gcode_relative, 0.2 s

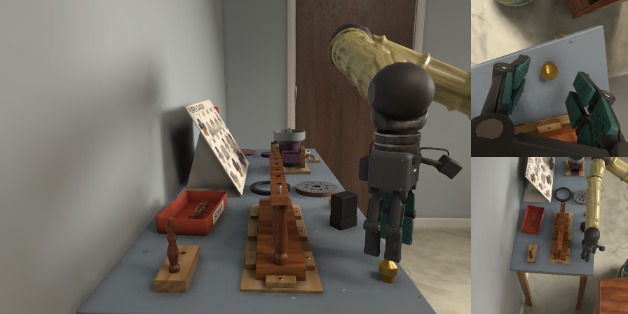R 556 88 72, 1 0 -100, 57 82 1, 60. Camera 758 612 321, 7 -98 -21, -100 -7 -3

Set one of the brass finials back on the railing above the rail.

G91 G1 X-0.8 Y-0.3 Z-12.8 A0.0 B0.0 C0.0 S46.2
